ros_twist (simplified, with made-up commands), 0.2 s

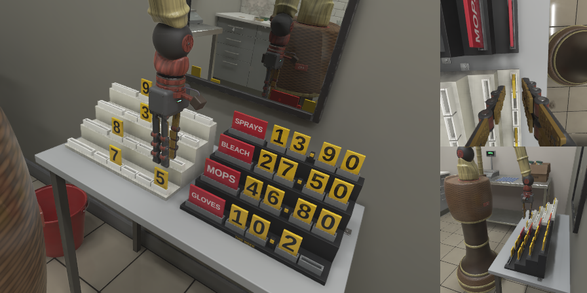R 522 121 873, 0 0 -100, -96 -27 0, 30. Base. Camera 131 -399 1272, 65 58 -49, 71 -69 13

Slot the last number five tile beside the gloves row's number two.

twist: {linear: {x: -0.009, y: 0.049, z: -0.048}, angular: {x: 0.00, y: 0.00, z: 0.00}}
gripper: {position: 0.030}
cmd_vel: {linear: {x: 0.000, y: 0.000}, angular: {z: 0.00}}
